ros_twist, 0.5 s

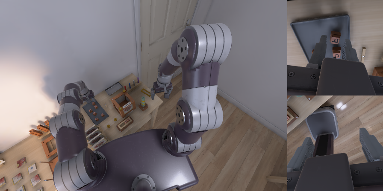R 347 -226 300, 0 0 -100, 0 -100 0, 94. L 589 278 53, 0 0 -100, 15 -99 0, 34. Base. Camera 10 -19 903, 51 -15 -85, -28 -96 0

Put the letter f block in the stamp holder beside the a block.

right_twist: {linear: {x: 0.000, y: 0.000, z: 0.000}, angular: {x: 0.00, y: 0.00, z: 0.00}}
right_gripper: {position: 0.094}
left_twist: {linear: {x: 0.002, y: 0.000, z: -0.041}, angular: {x: 0.00, y: 0.00, z: 0.02}}
left_gripper: {position: 0.028}
cmd_vel: {linear: {x: 0.000, y: 0.000}, angular: {z: 0.000}}
